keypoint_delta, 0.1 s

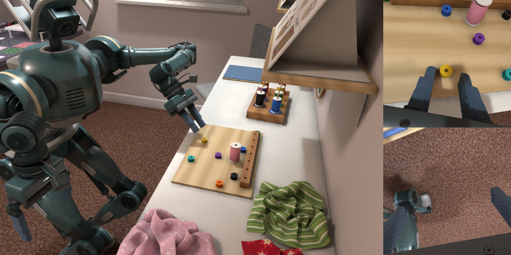R -296 511 491, 0 100 0, -37 0 -93, 110. L 35 512 888, 59 71 -38, -53 -1 -85, 31. Base. Camera 571, 1 50 86, 100 -3 0

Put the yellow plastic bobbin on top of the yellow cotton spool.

R500500500 L511517492500500500500500500 B500500500
